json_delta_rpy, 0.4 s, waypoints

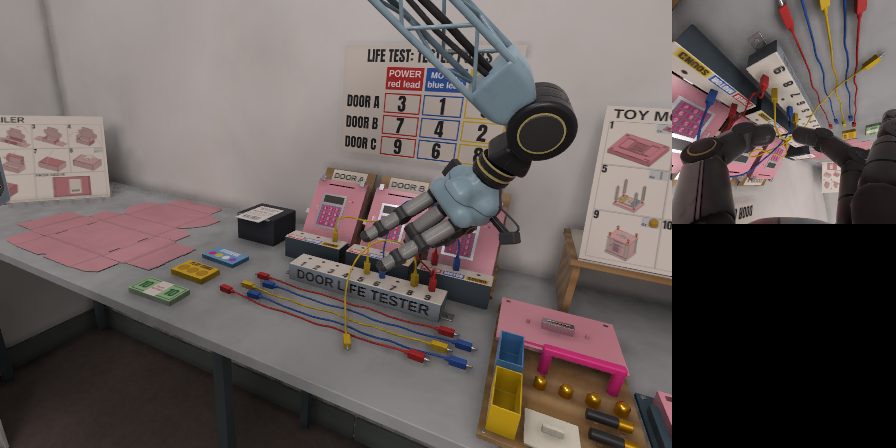R 714 376 141, -22 50 -84, -95 -30 7, 20, tips 0 -22 158, 30 124 157, 0 21 160, -30 122 160. Base. Camera 375 -188 402, 27 90 -34, 96 -27 5

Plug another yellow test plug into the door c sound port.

{"arm": {"position": {"x": -54.5, "y": -16.3, "z": -30.0}, "rotation": {"roll": -24.3, "pitch": -6.0, "yaw": -6.4}, "thumb": {"thumb_x": 0.0, "thumb_y": -0.3, "thumb_z": 0.6}, "index": {"index_x": 0.0, "index_y": 0.0, "index_z": 0.1}, "middle": {"middle_x": 0.0, "middle_y": 0.0, "middle_z": 0.5}, "ring": {"ring_x": 0.0, "ring_y": 3.4, "ring_z": -3.9}}, "base": {"forward": -0.1, "left": 0.0, "turn_left": 0.0}}
